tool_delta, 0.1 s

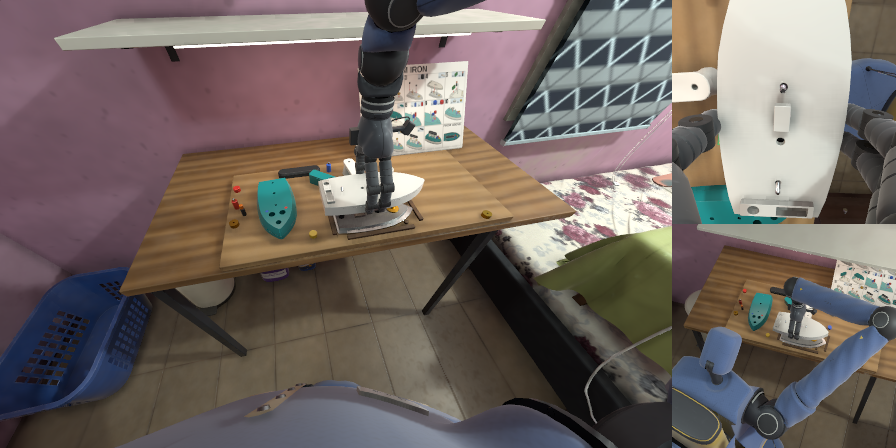R 77 352 435, 1 100 0, 20 0 -98, 111, tips 0 -70 177, 15 63 178, -15 64 178. Base. Head 3 48. Camera 479, 0 74 67, 100 0 0

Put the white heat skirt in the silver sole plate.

R500499532500500500485t500529500i500478500m500477500 B500500500 E500500
